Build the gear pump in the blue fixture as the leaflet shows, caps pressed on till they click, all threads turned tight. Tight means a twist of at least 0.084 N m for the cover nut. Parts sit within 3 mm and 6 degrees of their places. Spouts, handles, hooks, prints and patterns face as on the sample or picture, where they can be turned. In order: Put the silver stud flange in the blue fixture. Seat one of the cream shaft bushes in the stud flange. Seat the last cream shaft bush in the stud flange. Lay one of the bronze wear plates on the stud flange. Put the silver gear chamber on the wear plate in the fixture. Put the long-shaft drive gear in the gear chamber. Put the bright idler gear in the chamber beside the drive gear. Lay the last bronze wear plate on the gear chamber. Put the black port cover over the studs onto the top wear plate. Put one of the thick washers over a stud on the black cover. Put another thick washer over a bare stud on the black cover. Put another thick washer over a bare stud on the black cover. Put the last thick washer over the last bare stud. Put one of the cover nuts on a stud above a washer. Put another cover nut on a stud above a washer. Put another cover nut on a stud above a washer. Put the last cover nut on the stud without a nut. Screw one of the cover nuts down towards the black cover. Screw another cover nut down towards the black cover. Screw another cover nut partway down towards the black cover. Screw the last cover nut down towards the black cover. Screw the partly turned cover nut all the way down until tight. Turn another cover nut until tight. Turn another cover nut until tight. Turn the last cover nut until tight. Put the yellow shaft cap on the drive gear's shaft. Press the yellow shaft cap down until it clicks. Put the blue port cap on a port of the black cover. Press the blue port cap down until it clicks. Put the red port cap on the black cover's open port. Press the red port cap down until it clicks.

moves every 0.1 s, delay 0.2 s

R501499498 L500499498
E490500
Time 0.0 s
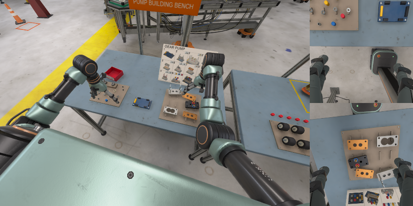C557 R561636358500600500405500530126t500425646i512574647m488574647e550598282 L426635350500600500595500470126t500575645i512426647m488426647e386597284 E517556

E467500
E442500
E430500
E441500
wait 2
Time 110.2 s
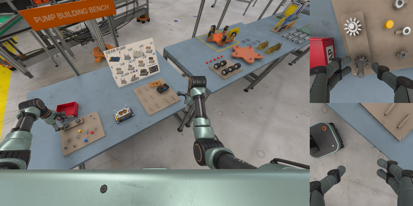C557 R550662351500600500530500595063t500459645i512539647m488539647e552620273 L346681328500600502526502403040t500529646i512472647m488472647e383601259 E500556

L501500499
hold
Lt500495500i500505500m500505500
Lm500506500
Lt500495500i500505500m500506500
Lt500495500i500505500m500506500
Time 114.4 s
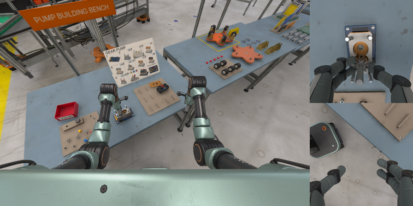C557 R550662351500600500530500595063t500459645i512539647m488539647e552620273 L437675350498600502541502409022t500520645i512481647m488481647e439622270 E500556

hold
hold
L499501499501500500500
L499502499501501501500
L499504498
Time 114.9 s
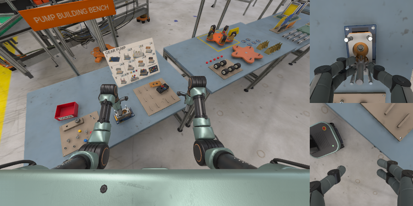C557 R550662351500600500530500595063t500459645i512539647m488539647e551620273 L437675350498600503541503409022t500520645i512481647m488481647e438622269 E500556

L500504499
L501504499
L501504500t500488496i500509497m500510497
Lt500495499i500504499m500504499
L500499499t500501500i500499500m500499500
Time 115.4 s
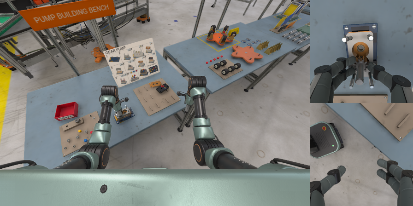C557 R550662351500600500530500595063t500459645i512539647m488539647e551620273 L437677351497600503540504409022t500520645i512481647m488481647e439622269 E500556

Lt500502500i500498500m500498500
Lt500504500i500497500m500497500
Lt500504500i500497500m500497500
Li500497500
Lt500503500
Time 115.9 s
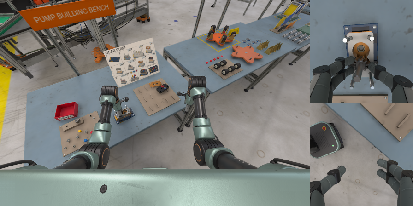C557 R550662351500600500530500595063t500459645i512539647m488539647e551620273 L437677351498600503540504409029t500523645i512478647m488478647e439622269 E500556

Lm500498500
Lt500501500
Lt500499500m500499499
Lt500499500
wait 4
L499499498
hold
hold
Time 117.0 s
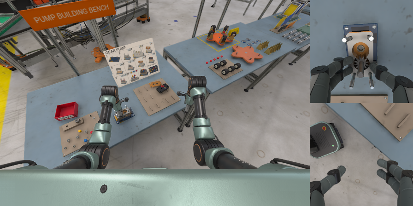C557 R550662351500600500530500595063t500459645i512539647m488539647e551620273 L437677351498600503540504409033t500525645i512476647m488476646e438622269 E500556

hold
L500493499
L500486499
L498474499
L492466498t500504500i500496500m500496500
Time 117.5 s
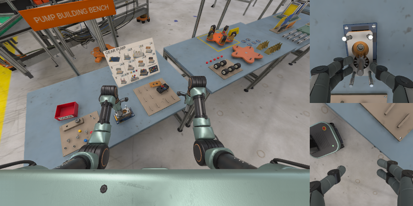C557 R550662351500600500530500595063t500459645i512539647m488539647e551620273 L437675350498600503540504409033t500525645i512476647m488476646e438622269 E500556

L474471495500497499500
L455485492499493499500
L442497489499491499500
L436502489500490499500
L435506488500491500500
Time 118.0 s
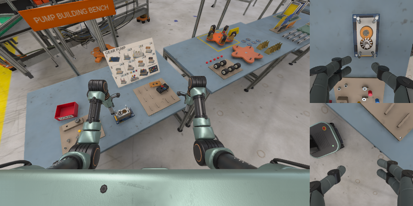C557 R550662351500600500530500595063t500459645i512539647m488539647e551620273 L418665347498600502549503413040t500529645i512472647m488472646e424621268 E500556

L436507488500491500500
L438508488500491500500
L437507489500491500500
L438508489500492500500
L438508488500492500500
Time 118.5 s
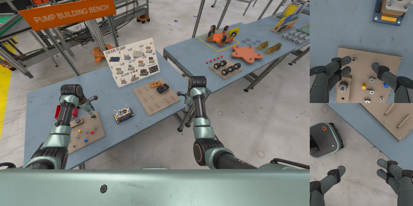C557 R550662351500600500530500595063t500459645i512539647m488539647e552620273 L385669342499600502562502422040t500529645i512472647m488472646e399613262 E500556

L445507489501492501500
L454506491501493501500
L472507494500496501500
L486508497500498500500
L496506499
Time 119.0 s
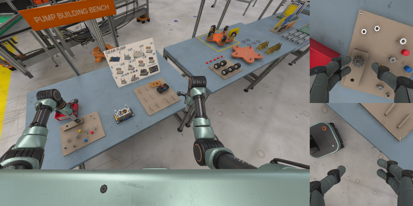C557 R550662351500600500530500595063t500459645i512539647m488539647e552620273 L363673338498600501570502429040t500529645i512472647m488472646e389605262 E500556

L500502499
hold
hold
hold
hold
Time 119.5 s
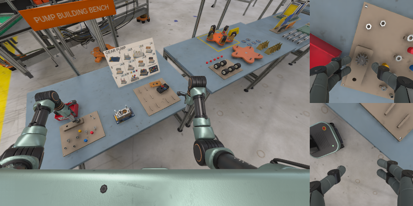C557 R550662351500600500530500595063t500459645i512539647m488539647e552620273 L362675338498600502570502429040t500529645i512472647m488472646e389605262 E500556

L502498499
hold
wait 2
L501502499
L501507498
L501512498
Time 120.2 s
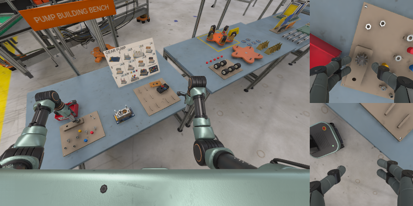C557 R550662351500600500530500595063t500459645i512539647m488539647e552620273 L362675338498600502570502429040t500529645i512472647m488472646e389606262 E500556

L501515498
L502513499
L501509499
L501504499
hold
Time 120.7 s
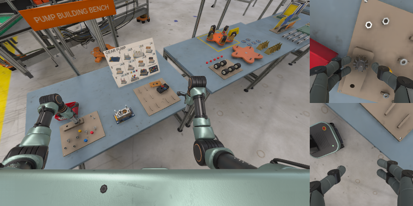C557 R550662351500600500530500595063t500459645i512539647m488539647e552620273 L362682338498600502570502429040t500529645i512472647m488472646e391607264 E500556

hold
Lt500496500i500505500m500504500
Lt500495500i500506500m500505500
Lt500495500i500506500
Lt500495500i500506499m500505500
Lt500495500i500506499m500505500
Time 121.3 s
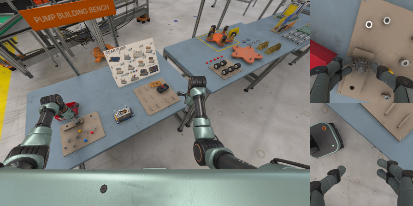C557 R550662351500600500530500595063t500459645i512539647m488539647e552620273 L362682338498600502570502429033t500525645i512476647m488475646e391607264 E500556

Lt500495500i500506500
Lt500501500i500501500m500505500
Lt500501500i500499500m500505500
Lt500495499i500504499m500502500
Lt500488496i500508497m500504498
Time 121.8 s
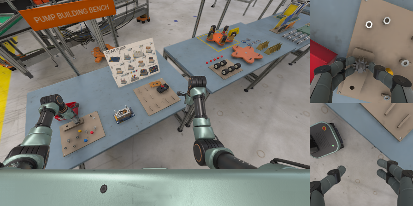C557 R550662351500600500530500595063t500459645i512539647m488539647e552620273 L362682338498600502570502429026t500523646i512480647m488481647e391607264 E500556

Lt500483494i500512496m500509496
Lt500484494i500512496m500511496
Li500513496
hold
hold
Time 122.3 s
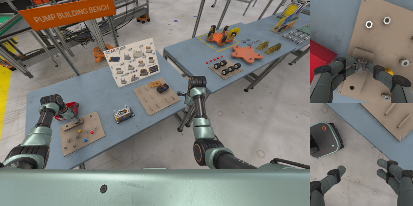C557 R550662351500600500530500595063t500459645i512539647m488539647e552620273 L362683338498600502570502429022t500520645i512481647m488481646e391607264 E500556

L501493499
L501488499
L502483499
L505482499
L515483502500499500500
L527485504
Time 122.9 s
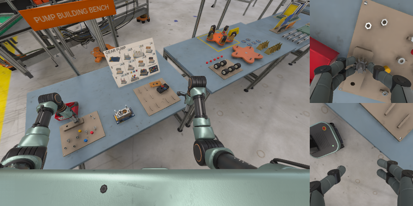C557 R550662351500600500530500595063t500459645i512539647m488539647e552620273 L363676338498600502570503429022t500520645i512481647m488481646e390606262 E500556

L542486507500499500500
L553485510500498500500
L559484511500498500500
L561483511500498500500
L560483510500498500500
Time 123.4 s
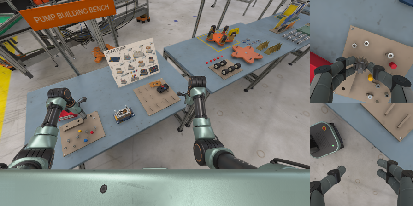C557 R550662351500600500530500595063t500459645i512539647m488539647e552620273 L384670342498600502572503431022t500520645i512481647m488481646e398612262 E500556

L562483511500498500500
L561483511500498500500
L562484511500498500500
L561488511500498500500
L561494511500498500500
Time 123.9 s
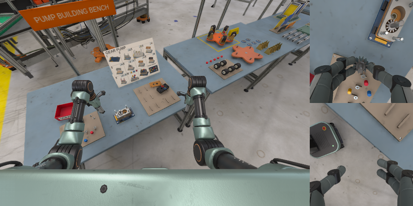C557 R550662351500600500530500595063t500459645i512539647m488539647e552620273 L415662348498600502575503434022t500520645i512481647m488481646e419619269 E500556

L561500511500498500500
L557507510500498500500
L536521506
L516533502
L502531499
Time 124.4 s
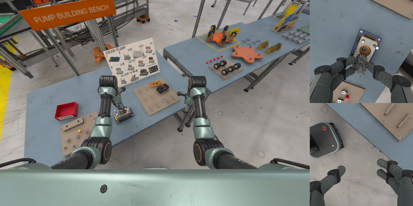C557 R550662351500600500530500595063t500459645i512539647m488539647e551620273 L443667354497600501577503436022t500520645i512481647m488481646e442619274 E500556

L499520498
L499508499
hold
hold
hold
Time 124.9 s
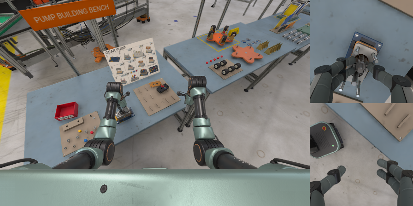C557 R550662351500600500530500595063t500459645i512539647m488539647e551620273 L443675354498600502577503436022t500520645i512481647m488481646e444620273 E500556

hold
hold
L499499499
L499499499
L499499499
hold
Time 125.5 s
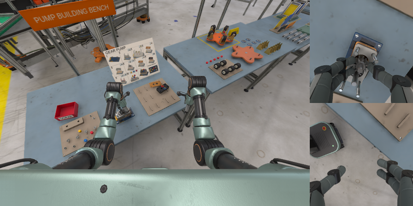C557 R550662351500600500530500595063t500459645i512539647m488539647e551620273 L443675354498600502577503436022t500520645i512481647m488481646e443620273 E500556

hold
L500500498
L500501498501499500500
L500503498
L500504499
L500504498
L500504499
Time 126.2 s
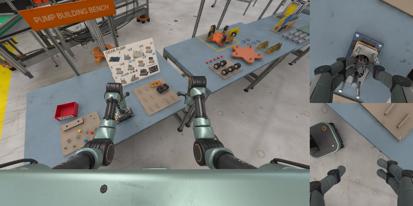C557 R550662351500600500530500595063t500459645i512539647m488539647e551620273 L443676354498600503577503437022t500520645i512481647m488481646e443620272 E500556

L500503499t500493498i500507498m500506498
L500499499t500501500i500501500m500501500
Lt500502500i500499500m500499500
Lt500503500i500497500m500497500
Lt500503500i500496500m500496500
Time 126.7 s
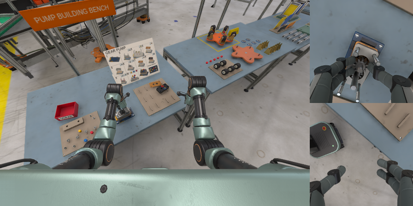C557 R550662351500600500530500595063t500459645i512539647m488539647e551620273 L443677354498600502577503437024t500521645i512480647m488480647e443620273 E500556

hold
Lt500503500
hold
hold
hold
hold
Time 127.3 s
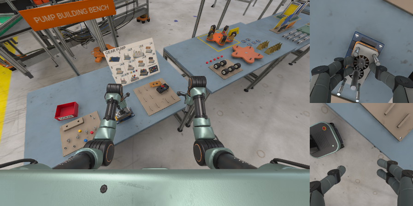C557 R550662351500600500530500595063t500459645i512539647m488539647e551620273 L443677354498600502577503437032t500525645i512476647m488476647e443620272 E500556

L500494499
L500488498t500498501i500503500m500503500
L500477499t500498500i500503499m500502500
L499469497t500493498i500507498m500506498
L494467490t500498499i500503499m500502499
L488473480499500499500t500494499i500505499m500505499
L479484467t500501501i500500501m500499501
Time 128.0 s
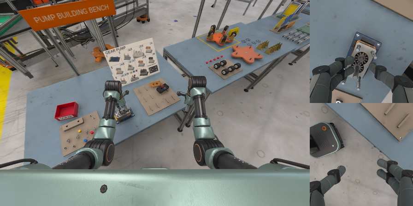C557 R550662351500600500530500595063t500459645i512539647m488539647e551620273 L442666352498600503577504437023t500521644i512481646m488480645e443620272 E500556

L473493458498500499500t500496500i500502500m500503500
L474499458498500499500t500503501i500497501m500498501
L478499464
L484499475499500499500
L491499485i500498500
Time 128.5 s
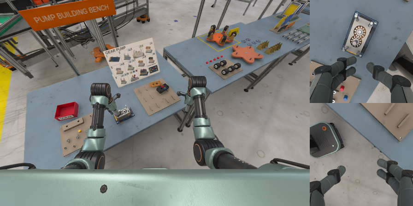C557 R550662351500600500530500595063t500459645i512539647m488539647e552620273 L431662335499600501577501437023t500521645i512481646m488481646e431625258 E500556

L496500493
hold
hold
hold
hold
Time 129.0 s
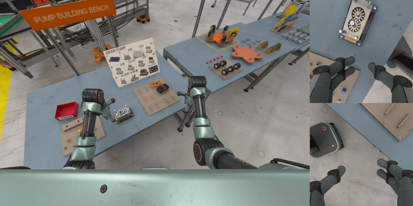C557 R550662351500600500530500595063t500459645i512539647m488539647e551620273 L428662331500600500577500437025t500522645i512479647m488480647e426626254 E500556

B500499504
B500496512
B501493522
B501490532
B502487539
B502484548
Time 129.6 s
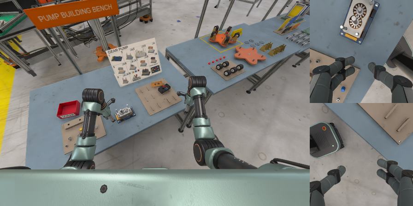C557 R550662351500600500530500595063t500459645i512539647m488539647e552620273 L428662331500600500577500437025t500522645i512479647m488480647e427626254 E500556

B503482555
B503481562
B503479569
B503477574
B504475579
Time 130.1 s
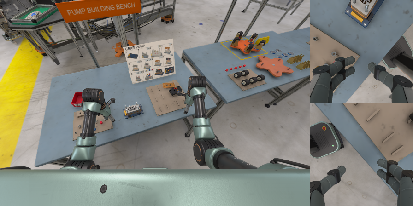C557 R550662351500600500530500595063t500459645i512539647m488539647e551620273 L428662331500600500577500437025t500522645i512479647m488480647e426626254 E500556

B505473584
B505473585
B505473587
B505473587
L500499499 B505472588
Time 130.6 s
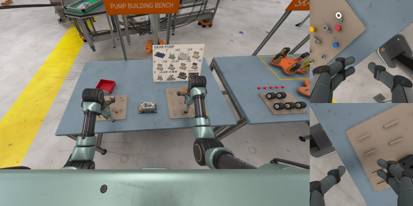C557 R550662351500600500530500595063t500459645i512539647m488539647e551620273 L428662331500600500577500437025t500522645i512479647m488480647e426626254 E500556

B504473585
B504474583
B504475580
B504476577
B504478571
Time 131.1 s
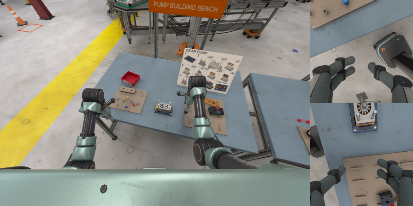C557 R550662351500600500530500595063t500459645i512539647m488539647e551620273 L428662331500600500577500437025t500522645i512479647m488480647e426626254 E500556

B503480563
B503482557
B502484550
B502487541
B501490532
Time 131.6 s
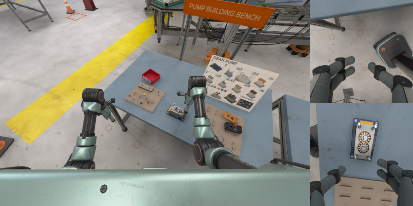C557 R550662351500600500530500595063t500459645i512539647m488539647e551620274 L428662331500600500577500437025t500522645i512479647m488480647e427626253 E500556

B501493523
B500496514
hold
hold
hold
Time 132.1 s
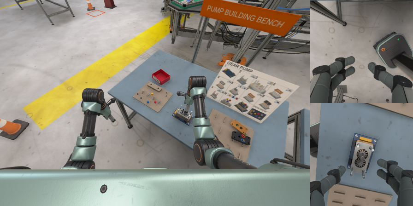C557 R550662351500600500530500595063t500459645i512539647m488539647e551620273 L428662331500600500577500437025t500522645i512479647m488480647e426626254 E500556

hold
R506500498500501500500
R514500496500502500500
R528501492500504500500
R540503489500507500500
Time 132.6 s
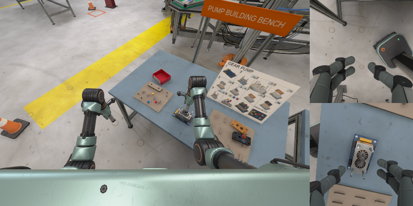C557 R553662351500600500532500595063t500459645i512539647m488539647e554620273 L428662331500600500577500437025t500522645i512479647m488480647e427626254 E500556

R553505486500509500500
R561506484500510500500
R564507483500510500500
R563508484500510500500
R563509484500510500500
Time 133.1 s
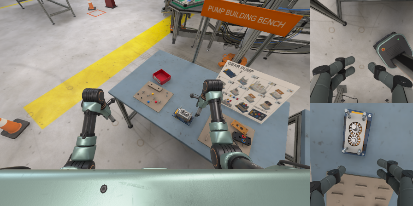C557 R578665344500600500545500589063t500459645i512539647m488539647e576621266 L428662331500600500577500437025t500522645i512479647m488480647e426626254 E500556

R562510484500510500500
R562510484501511500500
R563510483501511500500
R563510483500510500500
R561510484500510500500
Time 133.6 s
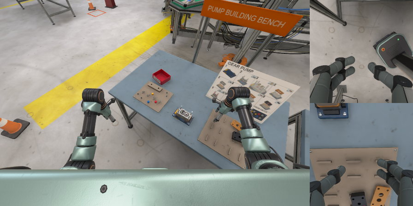C557 R607670338500600500560500580063t500459645i512539647m488539647e602612257 L428662331500600500577500437025t500522645i512479647m488480647e426626254 E500556

R561510484500510500500
R559511485500510500500
R550516487500508499500
R535520490501506499500
R519520494
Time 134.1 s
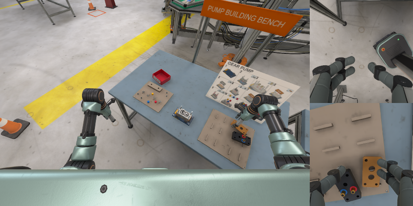C557 R641677330499600500574501568063t500459645i512540647m488539647e613603257 L428662331500600500577500437025t500522645i512479647m488480647e426626255 E500556

R506515498
R499508499500500499500
hold
R499499499
hold
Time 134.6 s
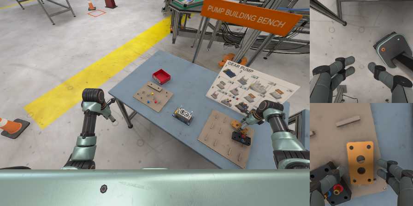C557 R646684328500600500576500565063t500459645i512540647m488539647e611603259 L428662331500600500577500437025t500522645i512479647m488480647e426626254 E500556

R499500499
R499503499
R499506499
R499508499
R499507499
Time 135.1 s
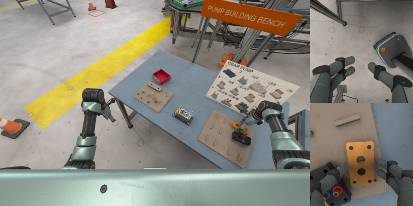C557 R646686328500600500576500565063t500459645i512540647m488539647e611604260 L428662331500600500577500437025t500522645i512479647m488480647e426626254 E500556

R499504499
hold
hold
Rt500504500i500496500m500496500
Rt500505500i500495500m500495500
Rt500505500i500495500m500495500
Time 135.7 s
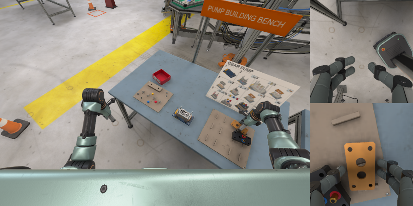C557 R646688328500600500576500565062t500460645i512539647m488539647e610604262 L428662331500600500577500437025t500522645i512479647m488480647e426626254 E500556

Rt500505500i500495500m500495500
Rt500505500i500495500m500495500
Rt500499500i500495500m500499500
Rt500506499i500495499m500495499
Rt500520495i500486497m500485497
Rt500532490i500478494m500477494
R499499499t500534488i500475493m500474493
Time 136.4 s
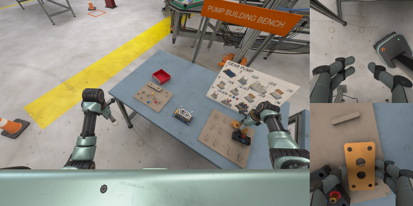C557 R646688328500600500576500565051t500465645i512533647m488533646e610604261 L428662331500600500577500437025t500522645i512479647m488480647e426626254 E500556

Rt500534487i500473492m500473492
Rm500472492
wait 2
R499493499
R499486499
R498473500
R492465500
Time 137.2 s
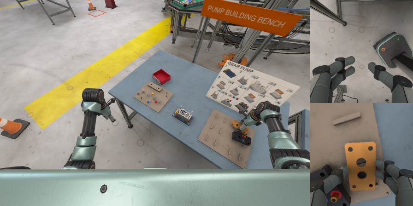C557 R646686328500600500576500565049t500467645i512533646m488533646e610604260 L428662331500600500577500437025t500522645i512479647m488480647e426626254 E500556

R476467504500499500500
R458476508500497501500
R445484512500496501500
R440487514500495500500
R438488514500495500500
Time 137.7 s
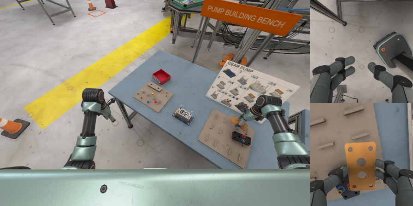C557 R629673332500600501573500568049t500467645i512533646m488533646e612605255 L428662331500600500577500437025t500522645i512479647m488480647e426626255 E500556

R438488513500496500500
R440488513500496500500
R438489513500496500500
R439489514500496500500
R439489514500496501500
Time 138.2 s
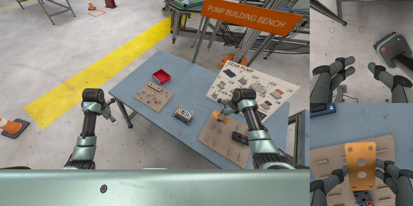C557 R601668339501600500568499573049t500467645i512533646m488533646e595616259 L428662331500600500577500437025t500522645i512479647m488480647e426626254 E500556

R440489514500495501500
R439491513500495500500
R438494513500495500500
R440496513500496500500
R447500511500496500500
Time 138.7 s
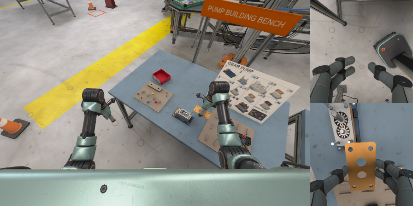C557 R570664346500600500562500579049t500467645i512533646m488533646e569622268 L428662331500600500577500437025t500522645i512479647m488480647e426626254 E500556

R456503509500497500500
R474507505500498500500
R488509502
R499507499
hold
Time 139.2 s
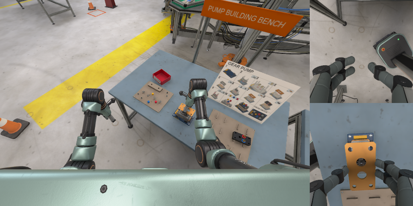C557 R552667350501600500558500581049t500467645i512533646m488533646e553621272 L429662331500600500577500437025t500522645i512479647m488480647e427626254 E500556

hold
hold
R499499499
R499501499
R499503499501500500500
